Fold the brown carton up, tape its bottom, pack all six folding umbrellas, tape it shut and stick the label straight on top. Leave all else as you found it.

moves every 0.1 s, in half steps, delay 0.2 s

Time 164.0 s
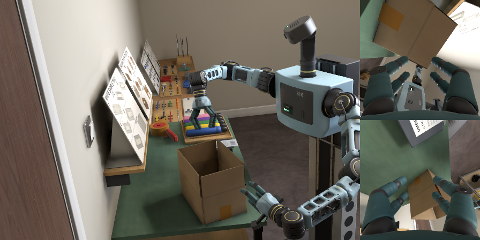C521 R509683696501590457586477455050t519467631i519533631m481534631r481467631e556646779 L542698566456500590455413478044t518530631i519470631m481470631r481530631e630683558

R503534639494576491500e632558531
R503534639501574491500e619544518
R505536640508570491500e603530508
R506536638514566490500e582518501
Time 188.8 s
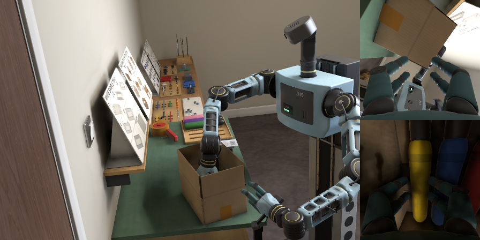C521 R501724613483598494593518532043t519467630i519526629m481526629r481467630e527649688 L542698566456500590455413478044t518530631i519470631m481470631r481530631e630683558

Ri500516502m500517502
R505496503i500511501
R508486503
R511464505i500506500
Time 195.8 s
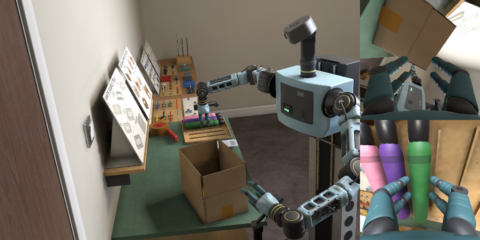C521 R511726811499597522506522403032t519476630i519524630m481524630r481476630e586656786 L542698567456500590455413478044t518530631i519470631m481470631r481530631e630683558

Rt500517494i500471487r500528488
hold
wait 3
R503474499
R502448497
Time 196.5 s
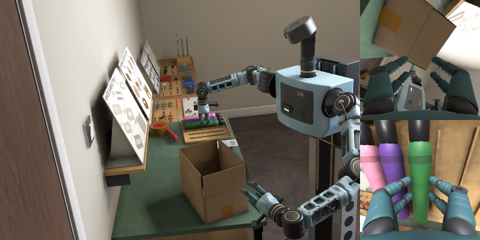C521 R511726810499597522506522403030t519477629i519524630m481524630r481477630e586656786 L542698567456500590455413478044t518530631i519470631m481470631r481530631e630683558

R507420478
R513404454499500502500e528494501
R517402423491492504500e533500500
R518408403481482507500e537510497
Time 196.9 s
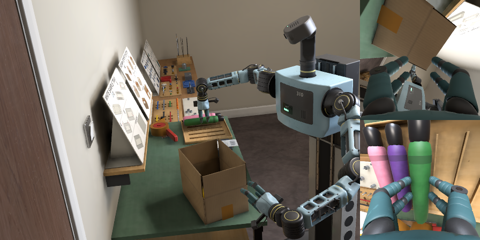C521 R512714806498598522506522403030t519477629i519524630m481524630r481477630e588655786 L542698567456500590455413478044t518530631i519470631m481470631r481530631e630683558

R518420388473470509500
R516428380469460509500
R515436375467454508500e521512497
R511440370470450507500e507516497
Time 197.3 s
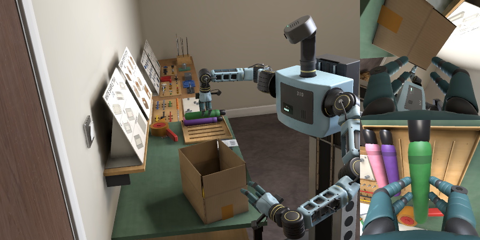C521 R514703791491599510518512402030t519477629i519524630m481524630r481477630e595656786 L542698567456500590455413478044t518530631i519470631m481470631r481530631e629683558

R510444367472446506500e497516498
R510448367475444506500e482514498
R509450364475442506500e474508500
R509452364476440504500e466504502
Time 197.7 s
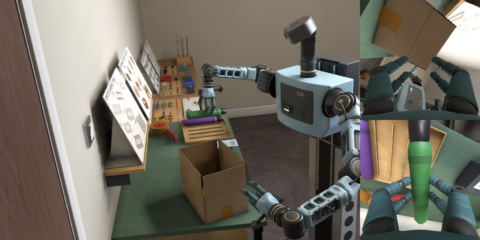C521 R515693766488599490549497413030t519477629i519524630m481524630r481477630e595658785 L542698567456500590455413478044t518530631i519470631m481470631r481530631e629683558

R508454363477438502500e451498503
R508456363480436502500e438494501
R506458362481436500500e425486500
R507458361482434498500e412476497
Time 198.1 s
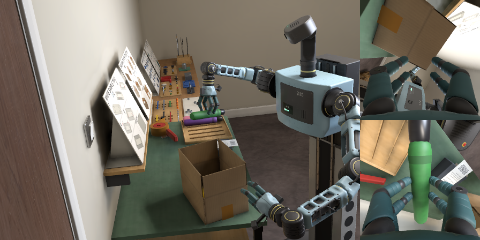C521 R516686747491597477572490432030t519477629i519524630m481524630r481477630e588658786 L542698566456500590455413478044t518530631i519470631m481470631r481530631e629683558

R505460359484434495500e396470489
R505462359486432492500
R505462359490434489500t500516495i500470486m500470486
R505464359494436487500
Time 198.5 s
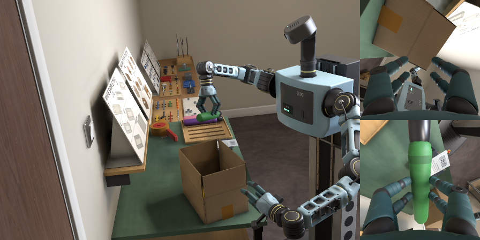C521 R517680724504595468592484464030t519477629i519524630m481524630r481477630e572654784 L542698566456500590455413478044t518530631i519470631m481470631r481530631e630683558

R505466357497438486500
R504468354500442486500
R504470354502448485500
R505470352502452485500
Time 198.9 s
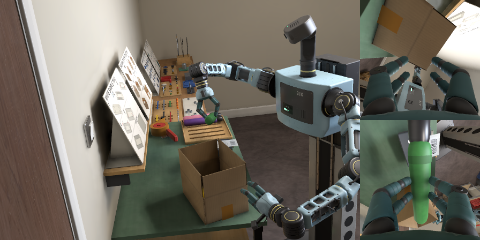C521 R517674698524593473597475502030t519477629i519523630m481524630r481477630e550643775 L542698566456500590455413478044t518530631i519470631m481470631r481530631e630683558

R507472353504460486500
R507474353505466489500e410448361
R507476353507474493500e427450356
R507478353508478498500
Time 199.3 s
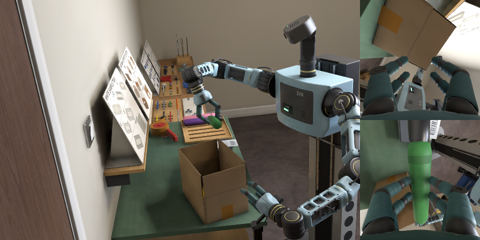C521 R518670678536591482592467521030t519477629i519523630m481524630r481477630e532633755 L542698566456500590455413478044t518530631i519470631m481470631r481530631e630683558

R507482353510482506500
R508484352514486516500
R510488353517488529500
R510494353519488538500
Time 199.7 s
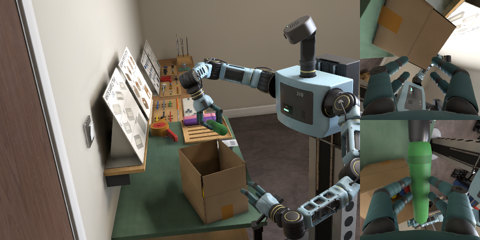C521 R518667654537593493590467529030t519477629i519523630m481524630r481477630e524626730 L542698566456500590455413478044t518530631i519470631m481470631r481530631e630683558

R510504355514490537500
R509518362509494531500
R509550388504496519500
R507584422503498507500
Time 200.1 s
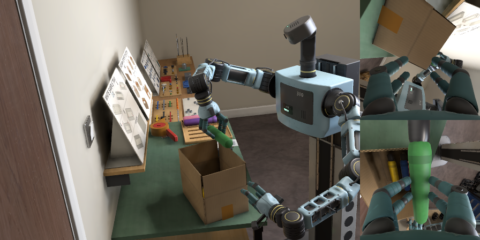C521 R519668631519598504593480532030t519477629i519523630m481524630r481477630e526621703 L542698566456500590455413478044t518530631i519470631m481470631r481530631e630683558

R508614460503500495500
R511632486503500488500
R512640500502500485500
R511640505503500488500e494568482
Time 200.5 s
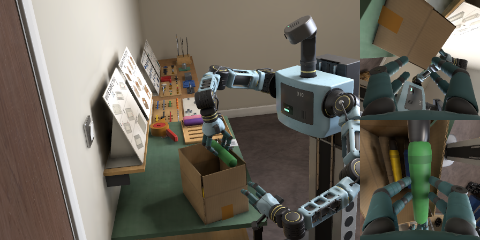C521 R520684620520598508592479532030t519477629i519523630m481524630r481477630e528629691 L542698566456500590455413478044t518530631i519470631m481470631r481530631e630683558

R508634505501502491500
R507624504
R504600505
R504574505
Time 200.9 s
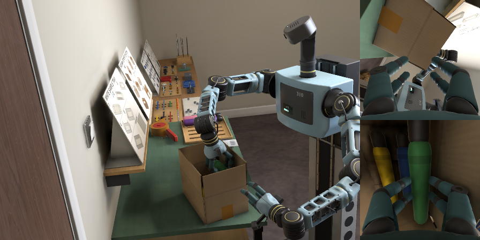C521 R522706621526596509591472531030t519477629i519523630m481524630r481477630e527640689 L542698566456500590455413478044t518530631i519470631m481470631r481530631e630683558

R502544504
hold
hold
hold
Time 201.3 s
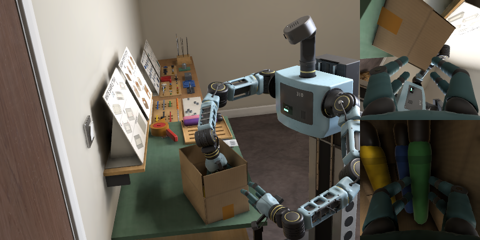C521 R522716621526596509591472531030t519477629i519523630m481524630r481477630e527645688 L542698566456500590455413478044t518530631i519470631m481470631r481530631e630683558

hold
Rt500512497i500477490m500476490r500521492
Rt500504499i500492498m500492498r500507498
Rt500499500i500501500m500501500r500499500
Rt500497500i500503500m500503500r500497500
Rt500496500i500505500m500505500r500496500
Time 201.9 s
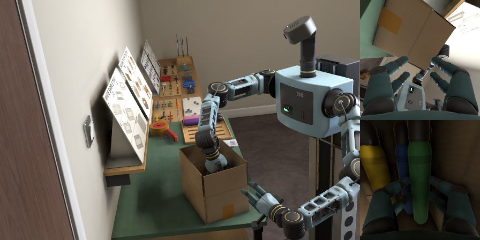C521 R522716621526596509591473531032t519476630i519524630m481524630r481476630e527645688 L542698566456500590455413478044t518530631i519470631m481470631r481530631e630683558

Rt500493500i500509500m500508500r500493500
Rt500494501i500510501m500509501r500493501
Ri500510501m500509501r500495501
Rm500508501
